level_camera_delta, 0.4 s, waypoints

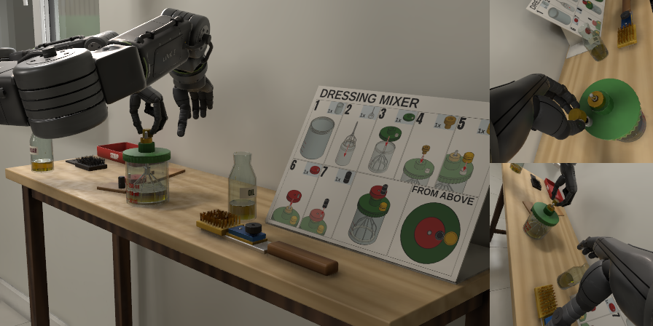R -103 184 1166, 1 100 10, 5 -10 99, 81, tips 13 -25 94, 17 104 95, 3 104 96, -11 105 93, -24 99 76. L -216 236 1457, 0 100 0, -99 0 15, 16, tips 13 -25 105, 20 -53 105, 5 -54 105, -9 -36 47, -18 -35 43. Base. Camera 394, 0 21 98, 100 -1 0

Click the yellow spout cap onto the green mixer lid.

R500500500i500500500r500500500l500501499 L501510500501499501485t501486496i499507498m500506498r500500500l500500500 B500500500
